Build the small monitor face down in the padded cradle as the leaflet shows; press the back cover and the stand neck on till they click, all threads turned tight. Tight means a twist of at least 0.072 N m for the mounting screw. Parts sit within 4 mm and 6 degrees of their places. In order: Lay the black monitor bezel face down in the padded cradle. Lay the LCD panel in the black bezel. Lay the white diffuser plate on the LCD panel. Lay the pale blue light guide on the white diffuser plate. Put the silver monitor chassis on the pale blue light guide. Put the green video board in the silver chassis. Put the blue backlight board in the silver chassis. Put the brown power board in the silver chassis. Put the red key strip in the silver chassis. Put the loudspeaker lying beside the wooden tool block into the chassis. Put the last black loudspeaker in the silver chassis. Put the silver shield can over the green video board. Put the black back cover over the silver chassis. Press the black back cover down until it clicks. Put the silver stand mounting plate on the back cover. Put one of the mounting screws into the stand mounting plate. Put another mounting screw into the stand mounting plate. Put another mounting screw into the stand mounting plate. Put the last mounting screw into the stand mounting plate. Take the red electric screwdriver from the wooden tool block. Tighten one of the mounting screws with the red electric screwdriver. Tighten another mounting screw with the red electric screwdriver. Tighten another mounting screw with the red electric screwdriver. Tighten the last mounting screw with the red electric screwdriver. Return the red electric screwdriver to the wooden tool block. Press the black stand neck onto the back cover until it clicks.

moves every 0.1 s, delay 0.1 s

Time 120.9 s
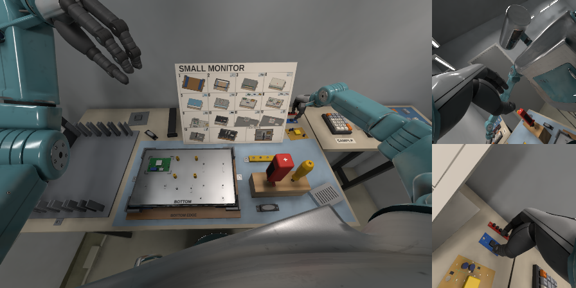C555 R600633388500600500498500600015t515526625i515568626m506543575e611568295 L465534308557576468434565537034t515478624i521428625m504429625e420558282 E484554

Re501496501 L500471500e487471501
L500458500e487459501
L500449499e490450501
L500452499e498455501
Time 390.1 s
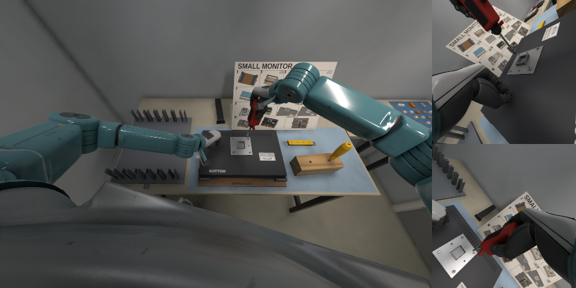C559 R541607350501600501475500597035t521521625i520572625m504571625e600562277 L502650339513598516439521423000t514458623i521449626m504450625e414578304 E516558

R501502503501500495500t502529491
R500501502501500497500
R500500501500500499500
Li500503499
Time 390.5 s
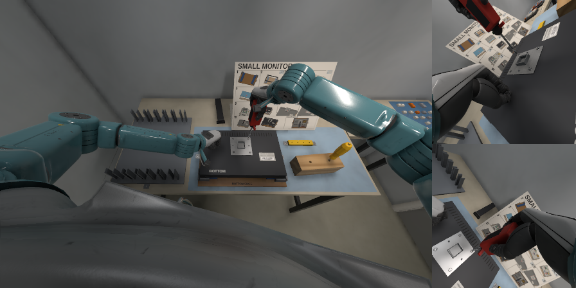C559 R541608351507600502474500597035t523521624i520572625m504570625e599561278 L502650339513598516439521423000t514458623i521449626m504450625e414578304 E516558

hold
R501500502
R502501502
R502503502
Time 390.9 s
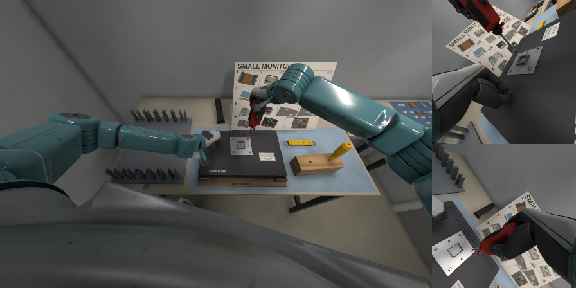C559 R541608351507600501474501597035t523521624i520572625m504570625e599561278 L502650339513598516439521423000t514458623i522449626m504450625e414578304 E516558

R501506501499500500500
R501508501
R500508501
R501509500
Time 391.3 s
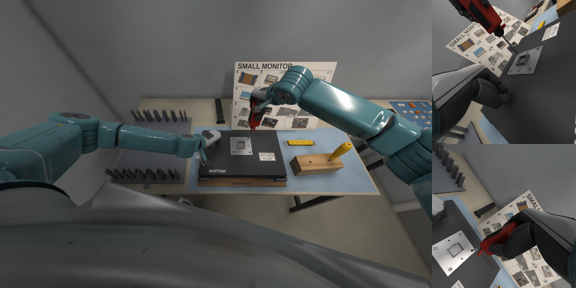C559 R541609351507600501474501597034t524521624i520572625m504570625e598562278 L502650339513598516439521423000t514458623i522449626m504450625e414578304 E516558

R501511500
hold
R502511500
hold
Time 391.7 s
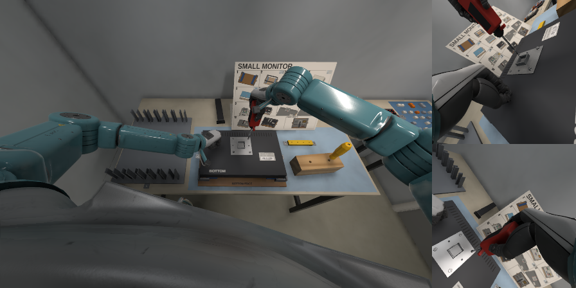C559 R541610352506600501474500597034t524521624i520572625m504570625e598562278 L502651339513598516439521423000t514458623i522449626m504450625e415578305 E516558

Rt501529491m500491497
hold
R502511500 Lt501498499
hold
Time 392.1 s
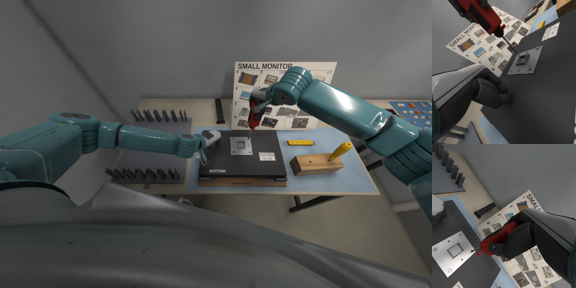C559 R541610352506600501474500597034t526522624i520572625m503569625e598562278 L502650339513598516439521423000t514458622i522449626m504450625e415578305 E516558

hold
R502511499
Rt498528492
hold
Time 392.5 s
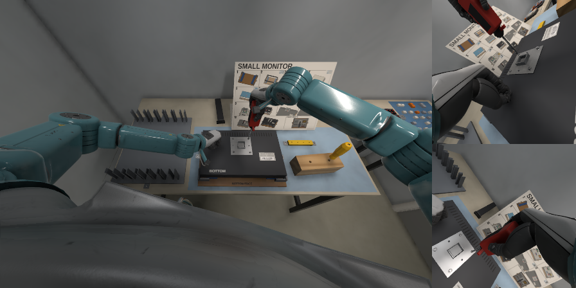C559 R541610352506600501474500597034t526522624i520572625m503569625e598563278 L502651339513598516439521423000t514458622i522449626m504450625e415578305 E516558

hold
hold
hold
hold
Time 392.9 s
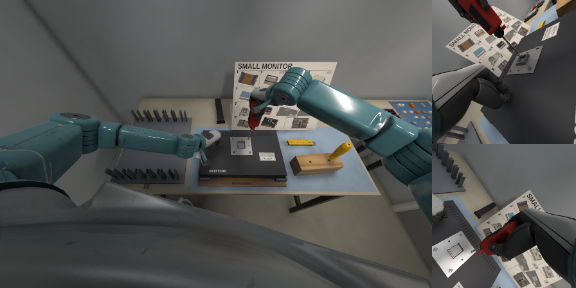C559 R541610352506600501474500597034t526522624i520572625m503569625e598563278 L502651339513598516439521423000t514458622i522449626m504450625e415578305 E516558

hold
R502510500t497528492
hold
hold
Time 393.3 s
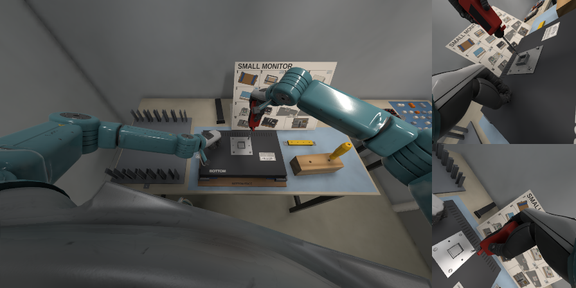C559 R541610352506600501474500597034t526522624i520572625m503569625e598563278 L502651339513598516439521423000t514458622i522449626m504450625e415578305 E516558

R501510499
Li500502499
hold
R502510500
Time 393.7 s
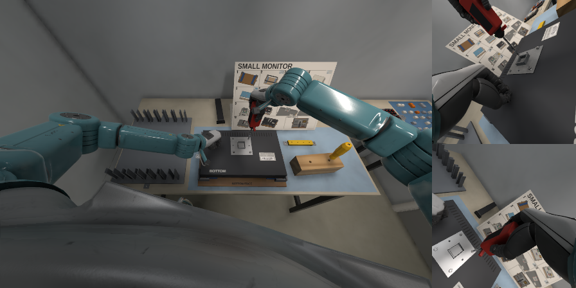C559 R541611352506600501474501596035t519521624i520572625m503571625e598563278 L502651339513598516439521423000t514458622i522449626m504450625e415578305 E516558

Rt508530491i500482496m500488497
Rt514531490i500485496
Rt520533490i499488497
hold
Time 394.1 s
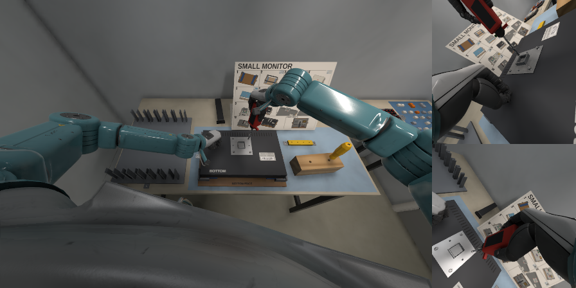C559 R541611352506600502472500596036t509518624i522567624m504572625e598563278 L502651339513598516439521423000t514457622i522449626m504450625e415578305 E516558

hold
Li499503499
hold
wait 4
R503508500
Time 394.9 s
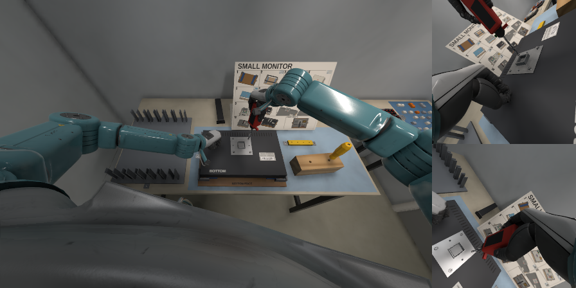C559 R541611352506600502471500596036t511519624i521568624m504572625e598563278 L502651339513598516439521423000t514457622i522449626m504450625e415578305 E516558

R503506500
R503503501i498487496m499487496
R503501501499502500500
R502501501500496500500
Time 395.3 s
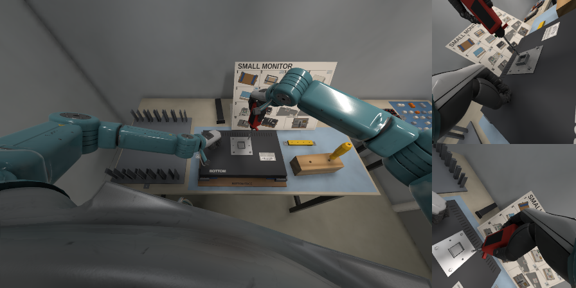C559 R541611351507600501472501596036t511519624i521568625m504572625e598563278 L502651339513598516439521423000t514457622i522449626m504450625e414578304 E516558

R502500501500489500500
R502500501500485499500
R501500501500484500500
R500499501500484500500t513532490i499484496m500489497
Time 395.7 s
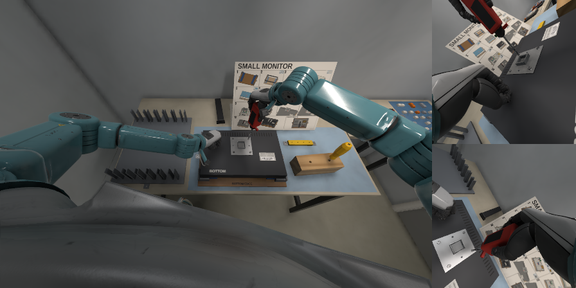C559 R541610351507600502456501590036t517519625i520570625m503571625e600562277 L502651339513598516439521423000t514458622i522449626m504450625e414578304 E516558

R500499501499486500500
R499498501500487500500
R499497500500489500500e501494501
R500496501500491500500
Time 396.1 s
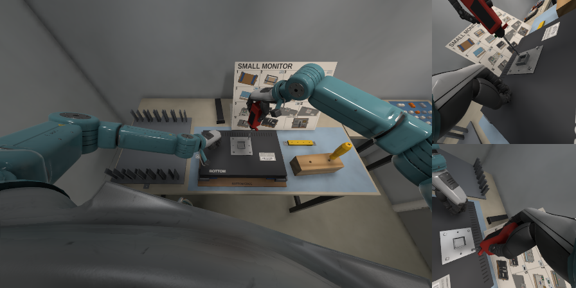C559 R541610351506600504437501577034t525521624i519572625m502569625e601561276 L502651339513598516439521423000t514458622i522449626m504450625e414578304 E516558

R499495501500494501500t504529490m501492497
R498492501500497501500 Li500502499
R499486499500501500500
R500472494500508500500
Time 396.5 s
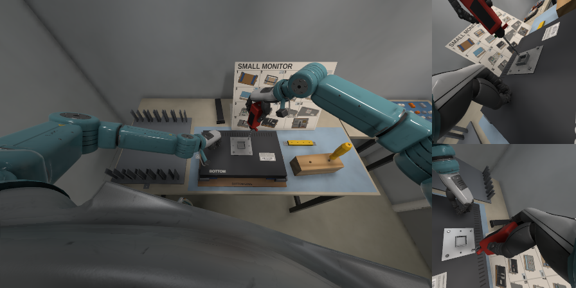C559 R541610351506600504429501570033t528522624i519572625m502569625e601560277 L502651339513598516439521423000t514458622i522449625m504450625e414578304 E516558

R500461484500517500500t490528492i502481495m502492497
R501481466499527499500t485526493i502480495
R502500456499534500500
R502516464500530501500t493528492i501481495
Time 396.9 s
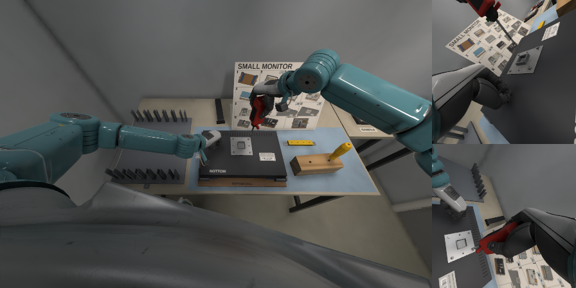C559 R541599343507600503446501584034t526522624i520573625m503569625e606556275 L502651339513598516439521423000t515458622i522449625m504451625e415578304 E516558

R501523479500520500500t499528491m501489496
R500519491499510500500
Rt502529491
hold
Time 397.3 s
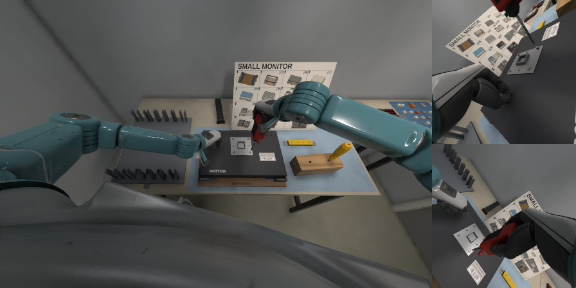C559 R542606332507600501475500597035t521521625i521572625m504571626e608562271 L502651339513598516439521423000t514457622i522449625m504450625e414578304 E516558

Rt502529491m500489496
R500500501500499499500
R500501500t502529491
R500503499500499499500
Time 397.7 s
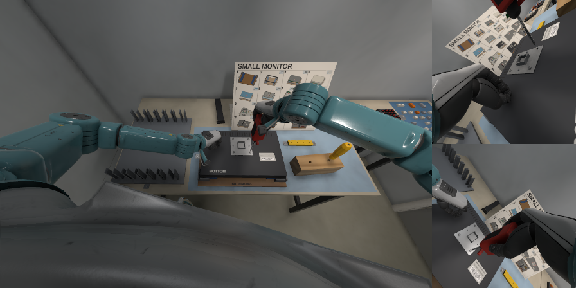C559 R542607332507600501475501597035t524521625i521572625m504570625e608562271 L502651339513598516439521423000t514458622i522449625m504451625e414578304 E516558

R499505499t502529491i499481495m500490497
R499506500500499499500
R499507500
R500507500 Li499503499
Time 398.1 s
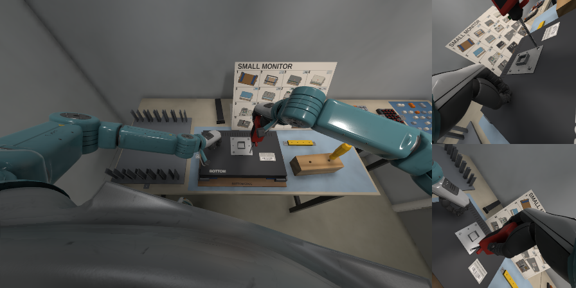C559 R541609332508600501474501597034t528522624i520572625m504569625e607563271 L502651339513598516439521423000t514457622i522449625m504450625e414578304 E516558

R501509500500500500500
R501512500
R502513500
R502513499
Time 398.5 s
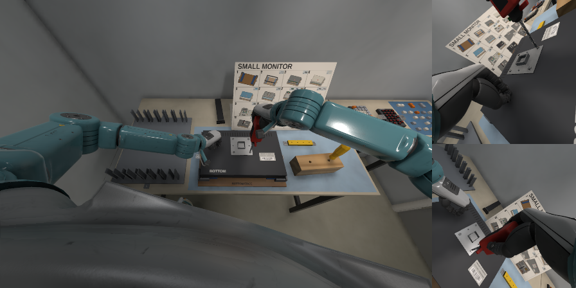C559 R541609332508600503473499596033t529522624i520572625m504568625e607564271 L502651339513598516439521424000t514457622i522449625m504450625e415579304 E516558

R503513499t489527492
R503513499
Lt501498500
Lt501497500i499504498
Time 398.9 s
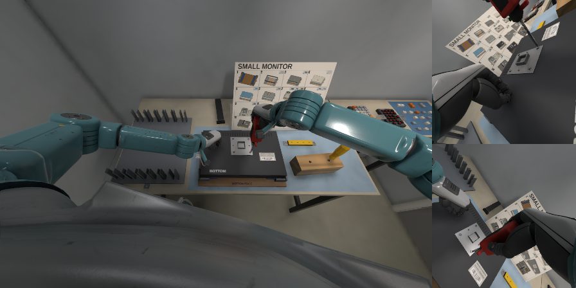C559 R541610333508600503473499596034t526522624i520572625m503569625e607564271 L502651339514598516439521424000t514457622i522449625m504450625e415579305 E516558

hold
R502513499
Lt501497500
Li499505499
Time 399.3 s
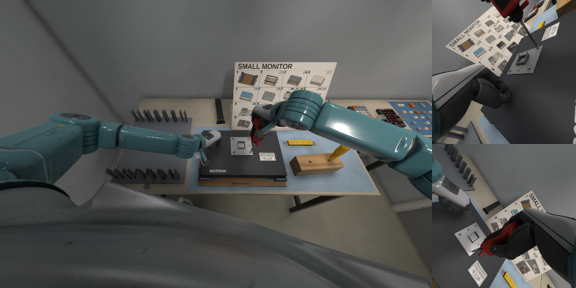C559 R541610333508600503473499596035t520521624i520572625m503571625e607564271 L502651339514598516439521424000t514457622i522449625m504450625e415579305 E516558

Lt501497500
R502513499
Li499506498
Li500505498
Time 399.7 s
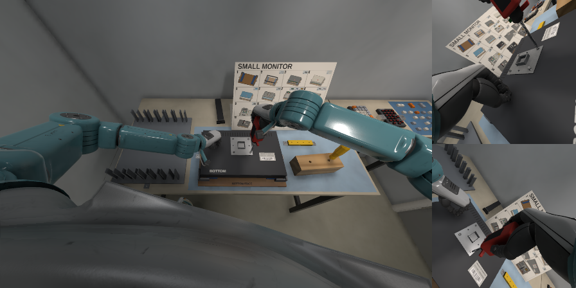C559 R541610333508600503473499596035t520521624i520572625m503571625e607564271 L502651339514598516439521424000t514456623i521449626m504450625e415578305 E516558

hold
hold
Lt501498499i499504498
hold
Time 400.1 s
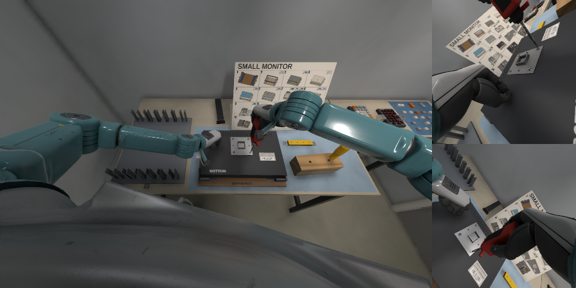C559 R541610333508600503473499596035t520521624i520572625m503571625e607564271 L502651339514598516439521424000t514456623i522449626m504450625e415578305 E516558

R502512499
R502513499 Li500504499
hold
Re501500499 Li500504499
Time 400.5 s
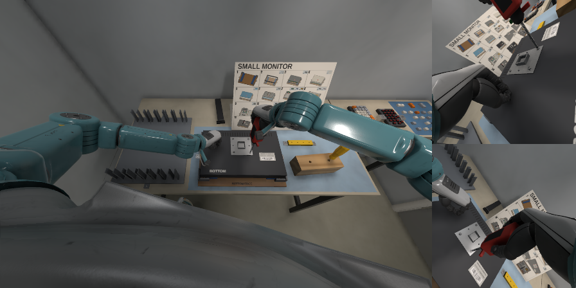C559 R541611333508600503473499596035t519521624i520572625m503572625e607564271 L502651339514598516439521424000t514457623i522449626m504450625e415578304 E516558

hold
hold
Rt508530491i500485495 Lt500499499
Rt514532491i499488496
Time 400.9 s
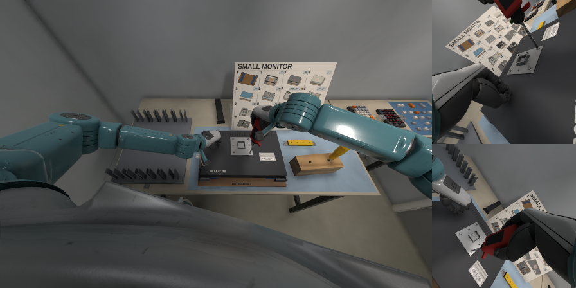C559 R541611332508600503472499596036t508519624i521568625m504573625e607564271 L502651339513598516439521424000t514457623i522449626m504450625e415579305 E516558

Rt520533491i499491498
Li499503499
Rt522534491 Lt501498500
Rt523534491 Li499504498
Rt524534490i499490497 Lt501497500
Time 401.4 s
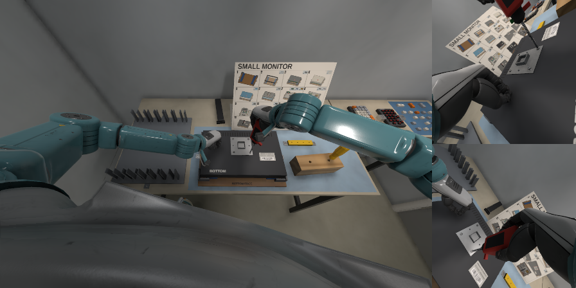C559 R540611332508600504471499596036t505518624i521566624m505573625e608564271 L502651339514598516439521424000t514457622i522449626m504450625e415579305 E516558

hold
hold
hold
Lt501497500i499505499
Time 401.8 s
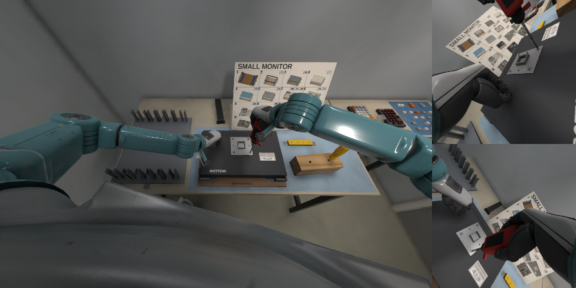C559 R541611332508600504470499596036t508518624i522567624m505572625e608563271 L502651339513598516439521424000t514457622i522449625m504450625e415579305 E516558

R503508500
R503507500
R503505501 Li499505498
R503502501
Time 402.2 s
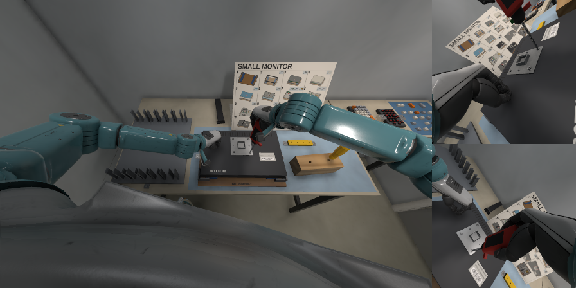C559 R541611332508600504470499596036t508518624i522567624m505572625e608563270 L502651339514598516439521424000t514457623i522449626m504450625e415578305 E516558

R503501501499500500500
R503501501499493500500i498488497m498487497 Lt501497499i500503499
R502500501499487499500 Lt501497498i500502499
R501500501499484499500 Lt501498498
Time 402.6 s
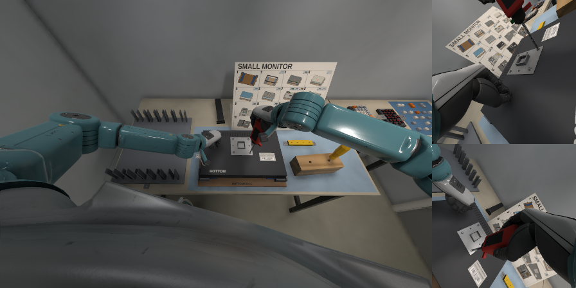C559 R541611332508600503464500593037t512519624i522568624m505573625e609563269 L502651339514598516439521424000t514457623i522451625m504450625e415578304 E516558

R501500501499484500500
R501500501499486500500 Li500501499
R500499500500487500500t512533490i499484496m500490497
R500498500500488500500 Lt500498499
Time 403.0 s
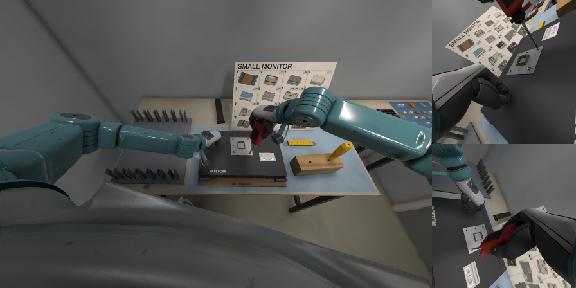C559 R541611332508600505442500582036t520519625i520570625m503571625e611560268 L502651339514598516439521424000t514458622i522451625m504451625e414578304 E516558

R500497501500490500500 Li500500499
R499496501499493500500
R499494501499496500500t505530490i500482495 Li501499500
R499490501
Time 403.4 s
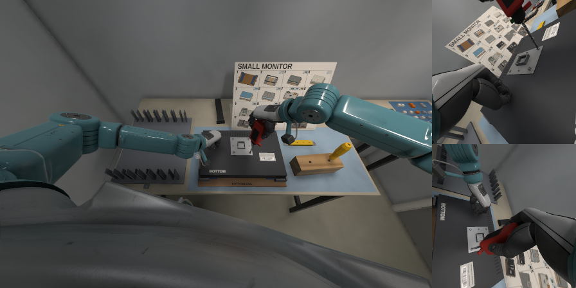C559 R541610331507600506430501571034t526521625i519572626m503570625e612558268 L502651339514598516439521424000t514458622i522452625m504451625e414578304 E516558

R495480501500505501500t502529490e500489505 Lt500498500
R487465501501513501500t492528491i501481495m502491497
R473463502501522500500 Lt500498499
R459477503500532500500
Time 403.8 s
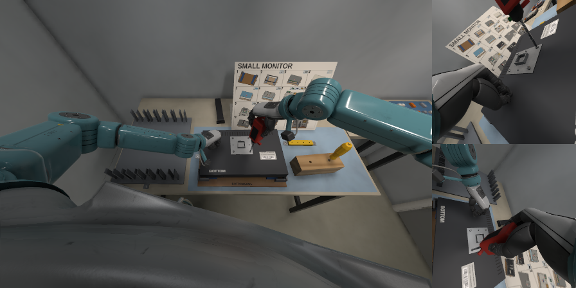C559 R539605331507600505434501575035t524522625i520572626m503571626e612556269 L502650338514598516439521423000t513458622i523452625m504451625e414578304 E516558

R459508501499533500500
R471522502500526500500 Li500498500
R486524500500515500500t499529491m500488496 Lt501498500i500499500
R496514500500506500500
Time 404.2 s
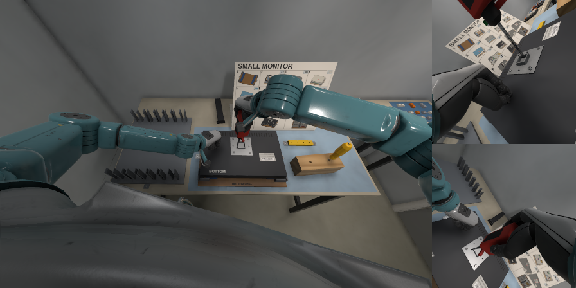C559 R525603332508600503469500595035t520521625i521572626m504572626e597558280 L502651339513598516439521423000t513458621i523452625m504451624e415578304 E516558

R499504500t501529491 Lt501497501i499500500
hold
Lt502496500i499501499
hold
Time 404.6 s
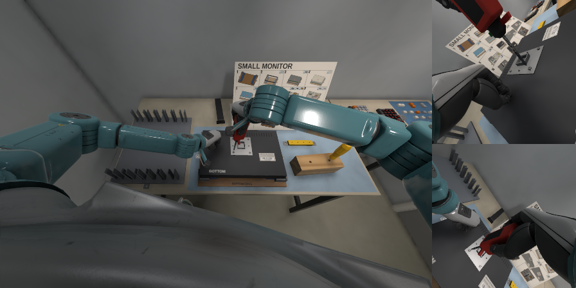C559 R523606332508600503475499597035t521521625i520572626m504571626e594561280 L502650339513598516439521423000t513458622i522451625m504450625e414578304 E516558

hold
R501501501 Lt502496500
hold
Rt501529491m501489496
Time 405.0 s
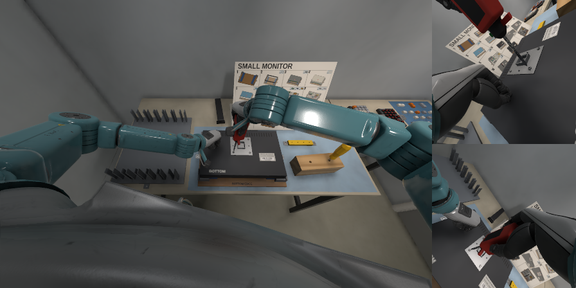C559 R523607332508600503474500597035t522521625i520572626m504571626e594561280 L502650339513598516439521423000t513458623i522452625m504450625e414578304 E516558

hold
Lt502497499
Li500501499
R499501500499500499500
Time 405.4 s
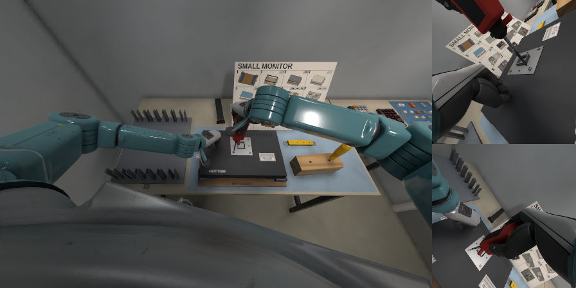C559 R523607332508600503474500597035t523521624i520572626m504571626e594561280 L502650339513598516439521423000t513457623i522452625m504450625e414578304 E516558

R498502500 Li500500499
R497504501500500498500 Lt501498499
R497505501
R498506501500500499500 Li501500500
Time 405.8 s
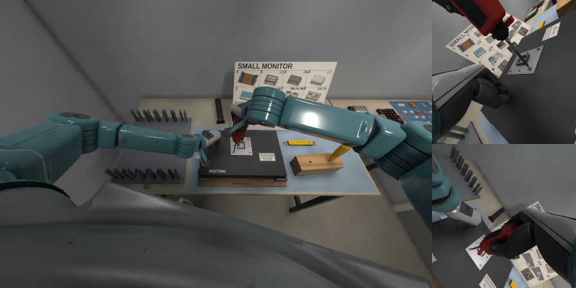C559 R522608332510599502475501597035t523521624i520572626m504571626e593561281 L502650339513598516439521423000t513458623i522452625m504450625e414578304 E516558

R500507501 Lt501498499
R500508501
R501509500 Li500499500
R502510500
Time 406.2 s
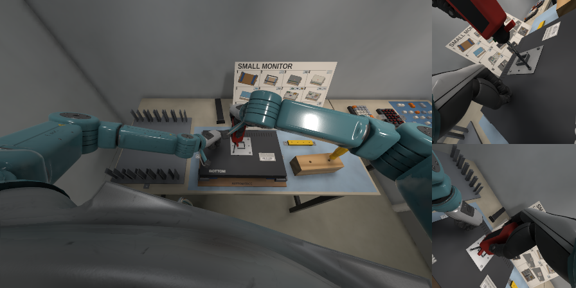C559 R522610332510599503474500597035t524521624i520572626m504571625e592562281 L502651339513598516439521423000t513458622i523452625m504450625e414578304 E516558

R502511500t501529491m500490497
Lt501499500
hold
Lt500499499
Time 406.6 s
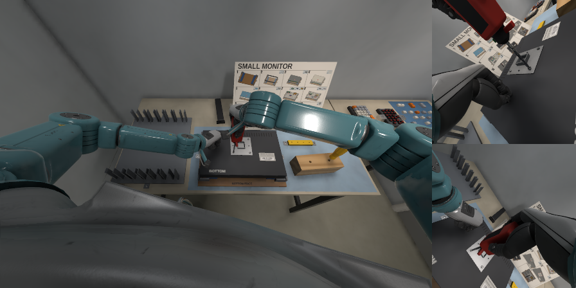C559 R521610332510599503474500597034t525522624i520572626m503570625e592563281 L502651339513598516439521423000t513458622i522452625m504450625e415578305 E516558

Li501499500
hold
Lt501498500i500499500
R503510500t497528491i500481494
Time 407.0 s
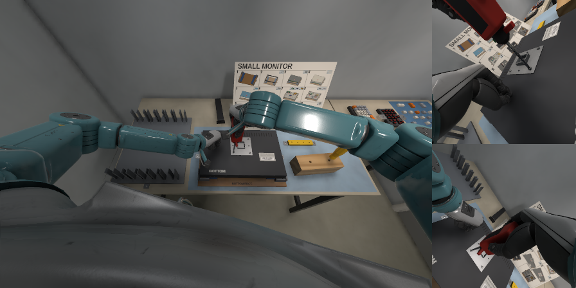C559 R521610332510599503474500597034t526522624i520572626m503570625e592563281 L502651339513598516439521423000t513458621i523453625m504450625e415578304 E516558

Lt502497501i499500500
R503510500 Lt502497500
Lt502497500i499501499
Lt502497500
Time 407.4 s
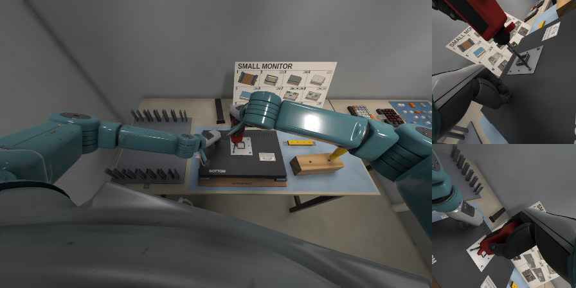C559 R522610332510599503474500597034t526522624i520572625m503570625e592563281 L502651339513598516439521423000t513457622i522452625m504450625e414578305 E516558

hold
R502510500
Lt503496500i499502499
hold
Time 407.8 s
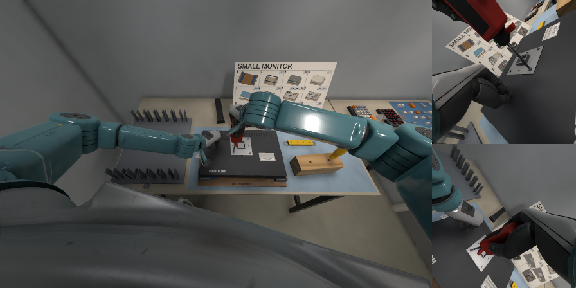C559 R522610332510599503474500597034t526522624i520572625m503570625e592563281 L502650339513598516439521423000t513457623i521452625m504450625e414578305 E516558

hold
Lt502497499i500501499
hold
Rt496528492m501491498 Li501501499
